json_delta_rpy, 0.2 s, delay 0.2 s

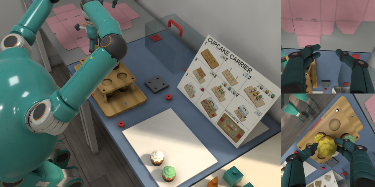R 398 79 207, 0 0 -100, 64 77 0, 41, tips 0 -33 145, 12 26 146, -12 25 146. L 624 399 203, -1 0 -100, 100 0 -1, 39, tips 0 28 145, 12 -28 147, -12 -28 147. Base. Camera 27 -941 1044, 35 59 -73, 86 -52 -1

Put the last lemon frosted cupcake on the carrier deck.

{"right": {"position": {"x": -2.7, "y": 9.8, "z": -24.3}, "grip": 0.21}}
